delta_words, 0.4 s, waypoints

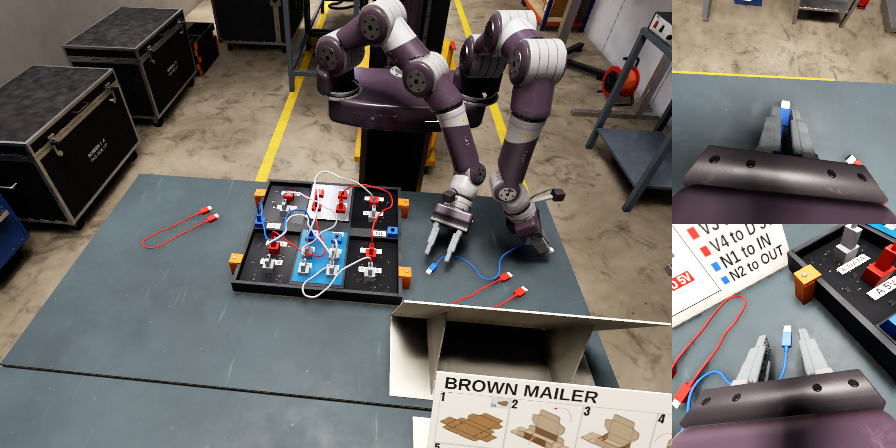R 263 795 724, -37 64 -67, -87 0 49, 41. L 533 785 746, 61 78 -11, -23 4 -97, 14. Base. Camera 837, 0 69 72, 100 0 0

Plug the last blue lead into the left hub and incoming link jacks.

R left 9 down 8 near 11 L right 0 close 14 B500500500
